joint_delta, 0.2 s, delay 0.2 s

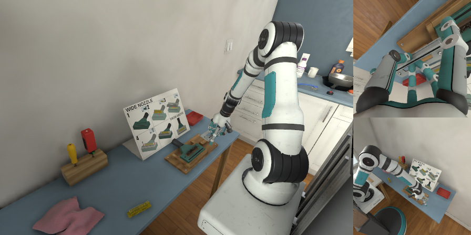R joints 49 31 116 19 27 -65, 416 -351 109, 19 0 -98, 98 -1 19, 10, tips 0 -13 146, 89 -29 145, 7 11 146, -8 10 146, -98 -32 141. Torso joints 685. Base. Camera 49 496 753, 52 -67 -53, -75 -65 8

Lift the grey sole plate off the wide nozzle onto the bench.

R574584348469575464490t500511493i500500500m496491495r504491494l499500499 B500500500
